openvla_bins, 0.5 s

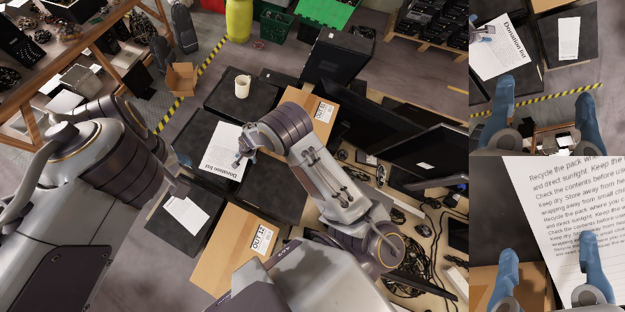R 55 8 748, 2 37 93, -94 -32 14, 72. L -144 32 349, 0 36 93, -84 50 -20, 72. Base. Camera 1105, 0 -36 -93

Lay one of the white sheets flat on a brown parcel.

129 130 130 152 70 151 227 128 128 128 128 128 128 255 128 128 128
